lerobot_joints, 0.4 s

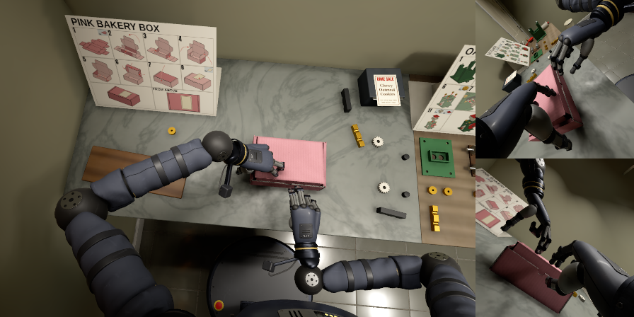R joints 28 26 -102 118 -61 -93 93, 373 -4 105, 73 8 -68, 67 9 74, 27, tips 15 26 124, 24 67 125, 6 69 125, -10 40 66, -22 39 59. L joints 58 49 -79 108 89 -49 -36, 437 100 110, -1 -4 -100, -10 99 -4, 96, tips 15 12 122, 23 -98 127, 6 -106 125, -10 -40 66, -22 -39 59. Torso joints 844. Base. Camera 245 155 947, 26 1 -97, 10 -100 1
{"right_j1.pos": 28.5, "right_j2.pos": 25.7, "right_j3.pos": -101.9, "right_j4.pos": 117.8, "right_j5.pos": -61.3, "right_j6.pos": -93.3, "right_j7.pos": 92.7, "right_grip.pos": 28, "right_thumb_x.pos": 15.0, "right_thumb_y.pos": 26.2, "right_thumb_z.pos": 124.4, "right_index_x.pos": 23.6, "right_index_y.pos": 66.9, "right_index_z.pos": 125.2, "right_middle_x.pos": 5.8, "right_middle_y.pos": 68.9, "right_middle_z.pos": 125.4, "right_ring_x.pos": -9.7, "right_ring_y.pos": 39.9, "right_ring_z.pos": 66.3, "right_little_x.pos": -21.5, "right_little_y.pos": 39.3, "right_little_z.pos": 59.5, "left_j1.pos": 57.9, "left_j2.pos": 49.4, "left_j3.pos": -79.3, "left_j4.pos": 107.9, "left_j5.pos": 88.6, "left_j6.pos": -49.4, "left_j7.pos": -35.6, "left_grip.pos": 100, "left_thumb_x.pos": 14.8, "left_thumb_y.pos": 12.4, "left_thumb_z.pos": 122.5, "left_index_x.pos": 22.9, "left_index_y.pos": -97.6, "left_index_z.pos": 126.5, "left_middle_x.pos": 6.4, "left_middle_y.pos": -106.2, "left_middle_z.pos": 125.3, "left_ring_x.pos": -9.6, "left_ring_y.pos": -40.3, "left_ring_z.pos": 66.1, "left_little_x.pos": -21.6, "left_little_y.pos": -39.3, "left_little_z.pos": 59.2, "t1.pos": 843.8, "forward.pos": 0.0, "left.pos": 0.0, "turn_left.pos": 0.0}

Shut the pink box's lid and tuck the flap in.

{"right_j1.pos": 39.8, "right_j2.pos": 54.0, "right_j3.pos": -106.4, "right_j4.pos": 130.7, "right_j5.pos": -55.7, "right_j6.pos": -69.1, "right_j7.pos": 103.9, "right_grip.pos": 28, "right_thumb_x.pos": 15.1, "right_thumb_y.pos": 25.8, "right_thumb_z.pos": 124.4, "right_index_x.pos": 23.5, "right_index_y.pos": 66.9, "right_index_z.pos": 125.2, "right_middle_x.pos": 6.5, "right_middle_y.pos": 67.9, "right_middle_z.pos": 125.4, "right_ring_x.pos": -9.7, "right_ring_y.pos": 39.9, "right_ring_z.pos": 66.4, "right_little_x.pos": -21.4, "right_little_y.pos": 39.3, "right_little_z.pos": 59.6, "left_j1.pos": 57.5, "left_j2.pos": 48.7, "left_j3.pos": -81.5, "left_j4.pos": 108.1, "left_j5.pos": 84.1, "left_j6.pos": -48.5, "left_j7.pos": -33.2, "left_grip.pos": 100, "left_thumb_x.pos": 14.8, "left_thumb_y.pos": 12.4, "left_thumb_z.pos": 122.5, "left_index_x.pos": 23.9, "left_index_y.pos": -96.2, "left_index_z.pos": 126.6, "left_middle_x.pos": 6.4, "left_middle_y.pos": -106.4, "left_middle_z.pos": 125.2, "left_ring_x.pos": -9.6, "left_ring_y.pos": -40.3, "left_ring_z.pos": 66.2, "left_little_x.pos": -21.4, "left_little_y.pos": -39.3, "left_little_z.pos": 59.3, "t1.pos": 843.9, "forward.pos": 0.0, "left.pos": 0.0, "turn_left.pos": 0.0}
